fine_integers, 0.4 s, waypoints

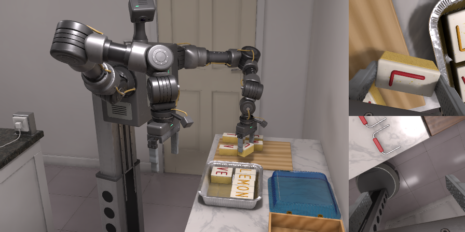R 412 -480 420, 0 0 -100, 0 -100 0, 110. L 420 303 119, 0 0 -100, -29 -96 0, 81. Base. Camera 910 -1368 932, -43 83 -35, 89 45 -3
41244,-48029,41965,31415,-2,-5,11000,41991,30327,11871,-31042,4657,5,8076,0,0,0

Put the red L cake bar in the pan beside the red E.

41223,-48044,41949,31421,-2,0,11000,40710,24447,11600,-31139,-4157,18,8000,1,0,1
